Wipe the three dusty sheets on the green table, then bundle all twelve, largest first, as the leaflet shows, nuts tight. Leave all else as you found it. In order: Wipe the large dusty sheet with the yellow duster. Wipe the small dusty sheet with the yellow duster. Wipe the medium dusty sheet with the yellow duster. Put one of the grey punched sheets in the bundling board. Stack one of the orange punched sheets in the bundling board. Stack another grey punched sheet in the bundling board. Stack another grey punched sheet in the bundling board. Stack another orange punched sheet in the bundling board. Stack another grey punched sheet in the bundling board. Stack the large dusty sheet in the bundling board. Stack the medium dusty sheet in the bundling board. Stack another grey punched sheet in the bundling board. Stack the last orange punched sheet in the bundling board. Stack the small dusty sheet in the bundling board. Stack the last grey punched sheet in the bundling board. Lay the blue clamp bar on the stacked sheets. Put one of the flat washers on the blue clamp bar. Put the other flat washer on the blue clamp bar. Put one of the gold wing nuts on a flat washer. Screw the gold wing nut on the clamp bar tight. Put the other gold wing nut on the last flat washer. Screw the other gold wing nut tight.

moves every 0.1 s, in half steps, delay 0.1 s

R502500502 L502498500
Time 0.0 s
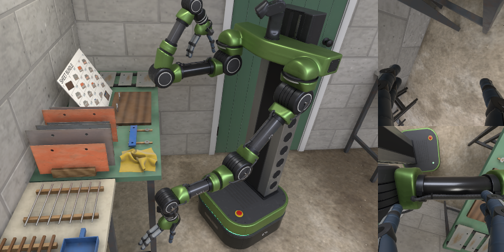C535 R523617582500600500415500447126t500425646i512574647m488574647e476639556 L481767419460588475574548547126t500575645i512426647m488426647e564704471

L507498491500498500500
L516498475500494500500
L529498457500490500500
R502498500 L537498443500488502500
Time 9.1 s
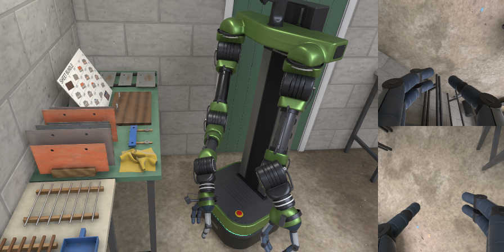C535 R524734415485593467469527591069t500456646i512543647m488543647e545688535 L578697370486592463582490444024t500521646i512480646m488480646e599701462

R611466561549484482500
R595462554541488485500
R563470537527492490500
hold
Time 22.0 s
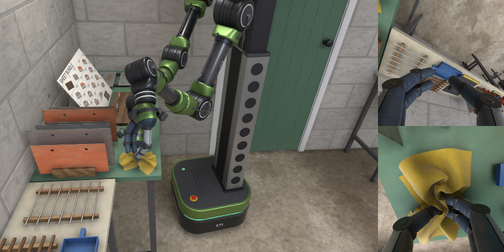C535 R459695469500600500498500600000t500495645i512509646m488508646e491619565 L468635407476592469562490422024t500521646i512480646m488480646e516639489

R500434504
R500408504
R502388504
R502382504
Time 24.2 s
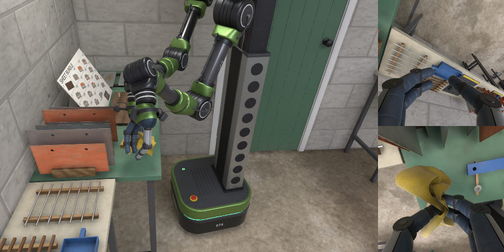C535 R459666472501600499499501600000t500495645i512509646m488508646e492622567 L468635407476592469562490422024t500521646i512480646m488480646e516639489

R498496627491516485500
R495496637491518483500
R494496641491518483500
R491496639493518485500
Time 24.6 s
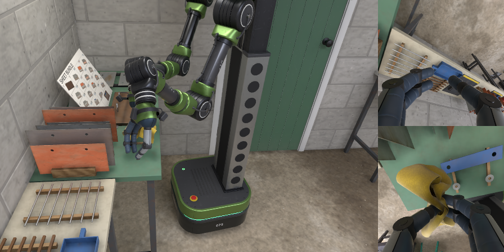C535 R458665492509599493509507599000t500495645i512509646m488508646e494636584 L468635407476592469562490422024t500521646i512480646m488480646e516639489

R487496640495518486500
R485496640497520486500
R483494640497520486500
R481494640497520488500
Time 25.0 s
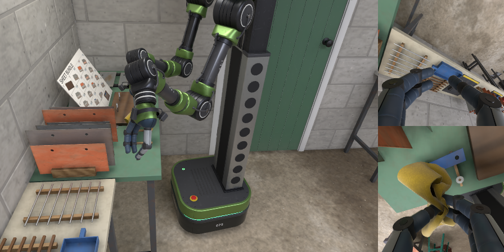C535 R456665516516598487520509597000t500495645i512509646m488508646e498645602 L468635407476592469562490422024t500521646i512480646m488480646e516639488

R479494640499520490500
R479494638501520490500
R477494638501522492500 L502498502
R477494638501522492500
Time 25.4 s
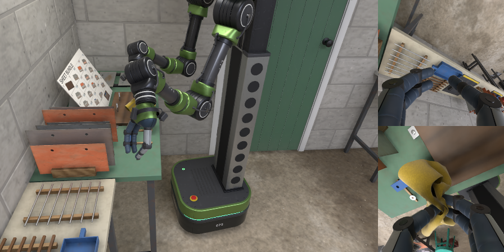C535 R453663539520596483533509594000t500495645i512509646m488508646e503650616 L468635407476592469562490422024t500521646i512480646m488480646e516639488

R479496638503522494500
R479496638504522496500
R479496638506524496500
R481498638506524498500
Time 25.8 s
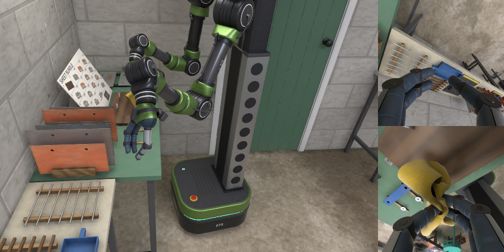C535 R449663562521596481545507589000t500495645i512508646m488508646e510652625 L468635407476592469562490422024t500521646i512480646m488480646e516639488

R483500640506524498500
R487502640508524501500
R489502639508526501500
R493504639510528503500
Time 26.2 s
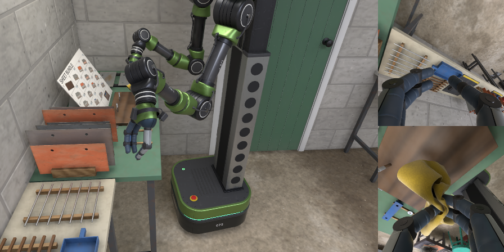C535 R446663586519596481558505581000t500495645i512508645m488508646e517652630 L468635407476592469562490422024t500521646i512480646m488480646e516639488

R497506639510528505500
R501510638511528507500
R510512640513530509500
R516516639513532509500
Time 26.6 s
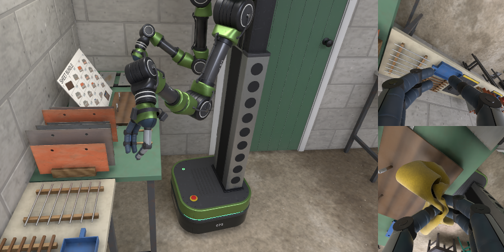C535 R446664609513598483571503571000t500495645i512508645m488508646e525652631 L468635407476592469562490422024t500521646i512480646m488480646e516639488

R521518637513532511500
R531522634513532513500
R539526631513532517500
R544534625514532519500
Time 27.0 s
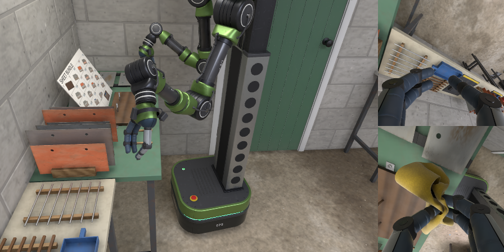C535 R450667632504599487583504556000t500495644i512508645m488508646e534651627 L468635407476592469562490422024t500521646i512480646m488480646e516639488

R543536609513528517500
R530528572509520511500
hold
hold
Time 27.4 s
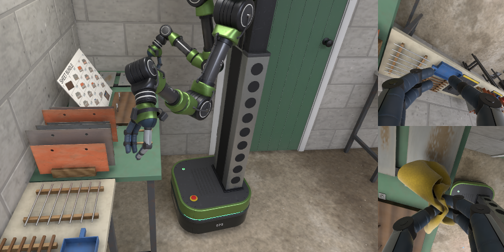C535 R456672649493600493590509544000t500495644i512508645m488508646e542648616 L469635407476592469562490422024t500521646i512480646m488480646e516639488

hold
hold
R502500502502500500500
hold
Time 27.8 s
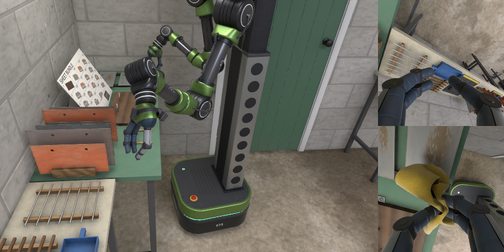C535 R456672649493600494590509543000t500495644i512508645m488508646e543648615 L468635407476592469562490422024t500521646i512480646m488480646e516639488

hold
R500500502
hold
hold
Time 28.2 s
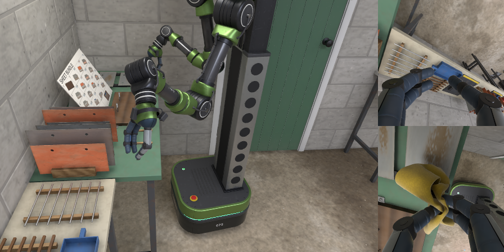C535 R456672649493600495590509543000t500495644i512508645m488508646e543648615 L468635407476592469562490422024t500521646i512480646m488480646e516639488

R500502502
hold
hold
hold
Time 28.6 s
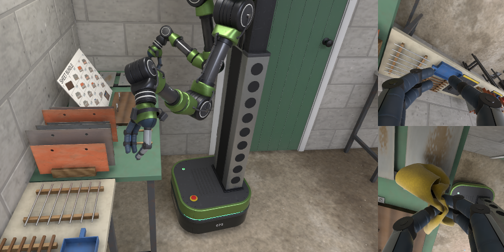C535 R455673649493600495590509543000t500495644i512508645m488508646e543648615 L468635407476592469562490422024t500521646i512480646m488480646e516639488

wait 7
R493514517500502500500
R482528530500504502500
R475546538500506504500
R475556536500506504500
R482564526
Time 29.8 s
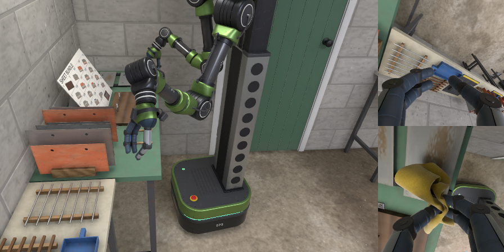C535 R453677653492600495590509542000t500495644i512508645m488508646e540649616 L468635407476592469562490422024t500521646i512480646m488480646e516639488

R491564513502504502500
R498562504
R502554500
R502538500500500500500
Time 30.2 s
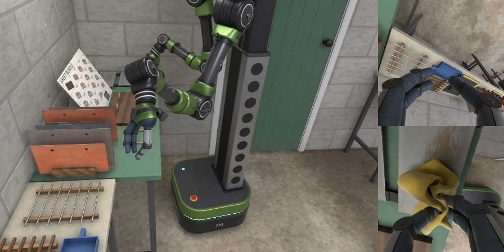C535 R450686656491599495591510540000t500495644i512508645m488508646e540649616 L468635407476592469562490422024t500521646i512480646m488480646e516639488

hold
hold
hold
hold
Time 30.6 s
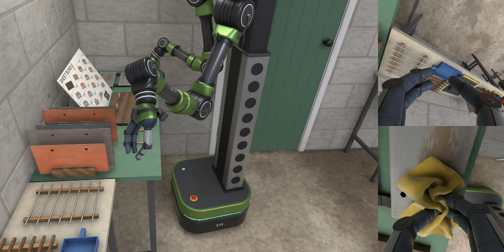C535 R450692656491600496591510539000t500495644i512508645m488508646e541649615 L469635407476592469562490422024t500521646i512480646m488480646e516639488

R501506508
R496506545
R491504587
R488506621
R487506636
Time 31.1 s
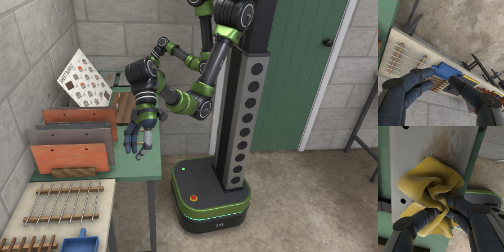C535 R450692661491599496591510540000t500495644i512508645m488508646e536650617 L469635407476592469562490422024t500521646i512480646m488480646e516639488

R487506638
R487506630
R479504590
R473504542
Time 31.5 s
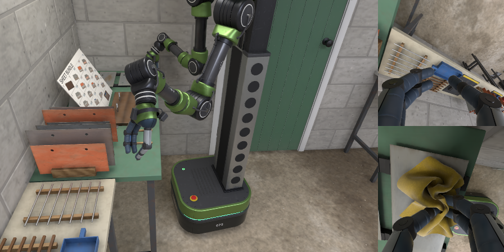C535 R447692684491599495591510540000t500495644i512508645m488508646e522652628 L468635407476592469562490422024t500521646i512480646m488480646e516639488

R482506481
R497506434
R508506405
R513504393
